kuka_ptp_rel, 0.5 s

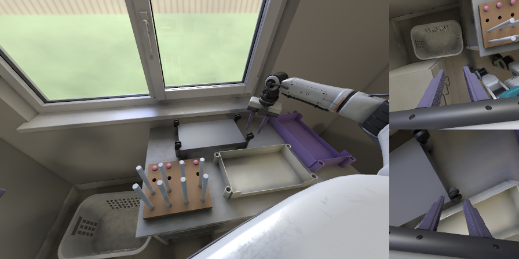R joints 68 74 -72 81 -96 83 -121, 459 -521 907, 4 -1 -100, -79 -61 -3, 46. L joints 115 64 -87 117 109 -104 35, 381 279 1134, 8 -3 -100, -34 -94 0, 44. Torso joints 402. Base. Head -25 44. Camera 144 -35 1375, 65 -31 -69, -42 -91 0

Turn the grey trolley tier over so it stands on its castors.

R: PTP_REL {A1 -1.46, A2 -2.75, A3 1.27, A4 -3.67, A5 -0.37, A6 1.40, A7 42.76}
